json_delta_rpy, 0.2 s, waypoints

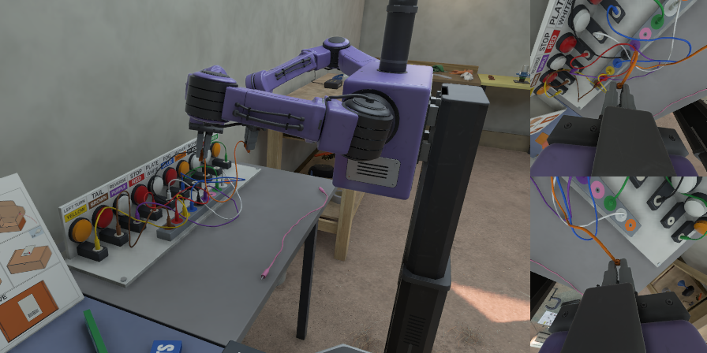R 481 -176 193, 17 -8 -98, 77 -61 18, 8. L 541 33 223, 15 6 -99, -83 -53 -16, 9. Base. Camera -29 1000 634, 33 -86 -40, -93 -37 4

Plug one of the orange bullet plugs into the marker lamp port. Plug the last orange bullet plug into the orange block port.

{"right": {"position": {"x": 35.5, "y": -5.9, "z": -3.3}, "rotation": {"roll": 7.2, "pitch": -3.6, "yaw": -4.2}, "grip": 0.00}, "left": {"position": {"x": 39.1, "y": -52.2, "z": 1.7}, "rotation": {"roll": -7.6, "pitch": -3.4, "yaw": 3.7}, "grip": 0.00}}
